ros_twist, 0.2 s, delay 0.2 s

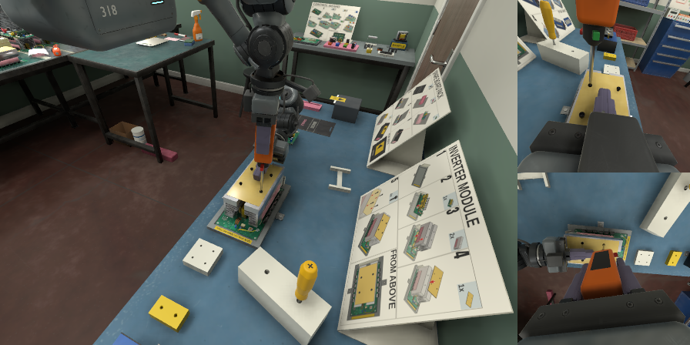R 402 -17 256, 0 -1 -100, 28 -96 1, 46. L 373 24 111, 0 -95 -30, -100 0 -1, 0. Base. Camera 579 -473 584, -29 70 -65, 91 41 4

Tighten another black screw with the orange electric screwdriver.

right_twist: {linear: {x: -0.006, y: -0.001, z: 0.030}, angular: {x: 0.00, y: 0.00, z: 0.05}}
right_gripper: {position: 0.037}
left_twist: {linear: {x: 0.000, y: 0.000, z: 0.000}, angular: {x: 0.00, y: 0.00, z: 0.00}}
left_gripper: {position: 0.000}
cmd_vel: {linear: {x: 0.000, y: 0.000}, angular: {z: 0.00}}
